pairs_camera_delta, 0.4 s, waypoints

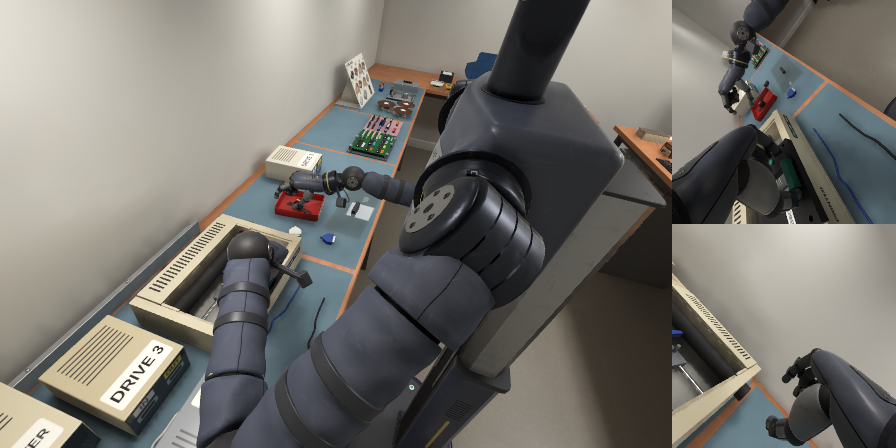R -154 -72 985, -64 52 57, -77 -48 -43, 32, tips 15 14 124, 15 79 125, 6 43 74, -10 41 66, -21 39 59. L -157 128 742, -30 69 66, -32 58 -75, 25, tips 16 -19 124, 15 -72 125, 6 -45 63, -10 -41 56, -22 -41 51. Base. Camera 764, 10 -77 -63

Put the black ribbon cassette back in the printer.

R: position x=+1 y=+0 z=+0 rotation rx=+0.0 ry=-0.1 rz=+0.0 grip=+1 thumb thumb_x=+0 thumb_y=+0 thumb_z=+0 middle middle_x=+0 middle_y=+0 middle_z=-1 ring ring_x=+0 ring_y=+0 ring_z=+0 little little_x=+0 little_y=+0 little_z=+0 | L: position x=-63 y=-30 z=+72 rotation rx=+1.0 ry=-1.1 rz=+1.5 grip=-15 thumb thumb_x=+1 thumb_y=-20 thumb_z=-4 index index_x=+3 index_y=+18 index_z=-4 middle middle_x=+0 middle_y=+0 middle_z=+0 ring ring_x=-1 ring_y=-2 ring_z=-1 little little_x=+0 little_y=+0 little_z=+0 | base forward=+0 left=+0 turn_left=+0.0
